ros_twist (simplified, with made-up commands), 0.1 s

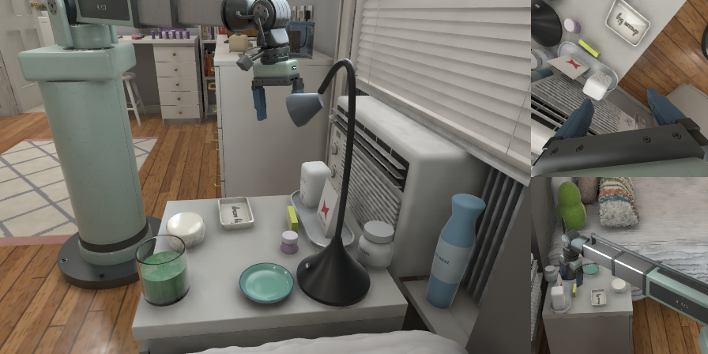R 633 -538 219, 11 -6 -99, -74 67 -12, 94. Camera 507 -1320 444, 11 89 -44, 99 -11 1

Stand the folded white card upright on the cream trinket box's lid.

twist: {linear: {x: -0.003, y: -0.066, z: -0.038}, angular: {x: 0.47, y: -0.45, z: -1.58}}
gripper: {position: 0.094}
